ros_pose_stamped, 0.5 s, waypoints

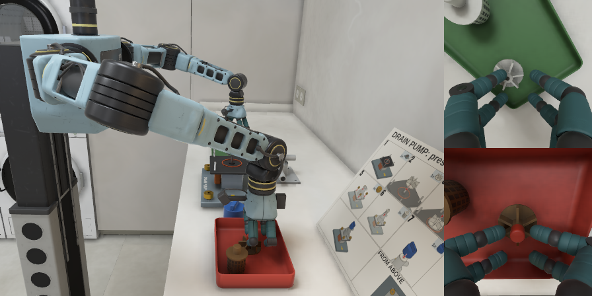R 492 -294 16, 0 0 -100, 0 100 0, 25, tips 19 -21 109, 19 21 109, -19 21 109, -19 -21 109. L 486 401 48, -1 0 -100, -77 64 0, 29, tips 18 23 131, 19 -22 131, -19 -22 131, -19 22 131. Base. Camera 377 -920 463, 4 94 -34, 100 -3 4
right_pose: {position: {x: 0.4916, y: -0.2941, z: 0.0156}, orientation: {x: -0.002, y: 1.000, z: 0.000, w: 0.001}}
right_gripper: {position: 0.0252}
right_thumb: {thumb_x: 0.0186, thumb_y: -0.0208, thumb_z: 0.1087}
right_index: {index_x: 0.0186, index_y: 0.0206, index_z: 0.1090}
right_middle: {middle_x: -0.0186, middle_y: 0.0210, middle_z: 0.1090}
right_ring: {ring_x: -0.0186, ring_y: -0.0209, ring_z: 0.1090}
left_pose: {position: {x: 0.4860, y: 0.4014, z: 0.0484}, orientation: {x: 0.426, y: -0.905, z: -0.001, w: 0.003}}
left_gripper: {position: 0.0287}
left_thumb: {thumb_x: 0.0185, thumb_y: 0.0227, thumb_z: 0.1310}
left_index: {index_x: 0.0186, index_y: -0.0223, index_z: 0.1312}
left_middle: {middle_x: -0.0186, middle_y: -0.0221, middle_z: 0.1309}
left_ring: {ring_x: -0.0186, ring_y: 0.0222, ring_z: 0.1309}
base: {forward: 0.0000, left: 0.0000, turn_left: 0.000}

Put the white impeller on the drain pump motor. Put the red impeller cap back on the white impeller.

right_pose: {position: {x: 0.4917, y: -0.2941, z: 0.0156}, orientation: {x: -0.002, y: 1.000, z: 0.000, w: 0.001}}
right_gripper: {position: 0.0256}
right_thumb: {thumb_x: 0.0186, thumb_y: -0.0207, thumb_z: 0.1088}
right_index: {index_x: 0.0186, index_y: 0.0205, index_z: 0.1091}
right_middle: {middle_x: -0.0186, middle_y: 0.0209, middle_z: 0.1091}
right_ring: {ring_x: -0.0186, ring_y: -0.0211, ring_z: 0.1091}
left_pose: {position: {x: 0.4956, y: 0.4073, z: 0.0465}, orientation: {x: 0.705, y: -0.709, z: 0.001, w: 0.001}}
left_gripper: {position: 0.0291}
left_thumb: {thumb_x: 0.0185, thumb_y: 0.0229, thumb_z: 0.1310}
left_index: {index_x: 0.0186, index_y: -0.0228, index_z: 0.1311}
left_middle: {middle_x: -0.0186, middle_y: -0.0225, middle_z: 0.1310}
left_ring: {ring_x: -0.0186, ring_y: 0.0227, ring_z: 0.1309}
